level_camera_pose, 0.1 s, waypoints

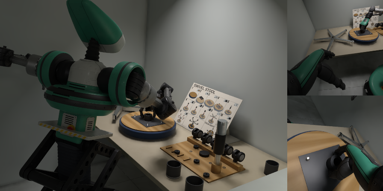R 63 678 1774, 0 100 -2, -93 1 37, 53, tips 15 12 124, 24 81 125, 6 80 125, -10 41 61, -22 40 56. L -550 532 1846, 34 88 -35, -71 0 -70, 96, tips 15 12 123, 21 -106 124, 4 -106 125, -12 -107 122, -28 -104 102. Base. Camera 761, 2 29 96, 100 -5 0
R516669694500600498407501537053t500500500i500500500m500500500r500500500l500500500 L362633712534588465429500430096t500500500i500500500m500500500r500500500l500500500 B500500500

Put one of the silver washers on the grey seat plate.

R516669694500600498407501538050t500502500i500497500m500499500r500500502l500500502 L362633712533588466429499430096 B500500501
